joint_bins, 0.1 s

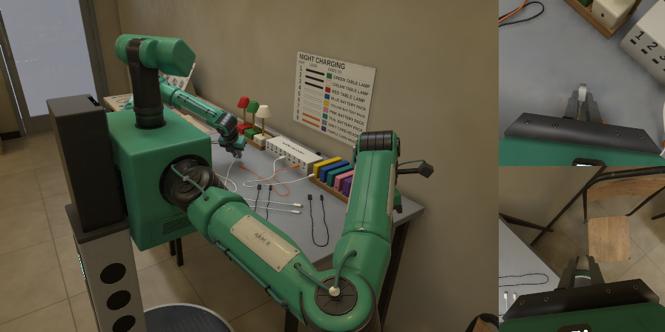R joints 122 90 -101 125 -91 102 -112, 427 -484 217, 21 -14 -97, -57 -82 0, 25. L joints 105 64 -121 125 55 -77 103, 540 364 41, 41 28 -86, 56 -83 -1, 15. Torso joints 536. Base. Camera -223 -883 723, 49 74 -45, 83 -55 1

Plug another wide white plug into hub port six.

128 128 128 128 128 128 128 58 134 125 128 129 133 128 124 0 128 128 128 128
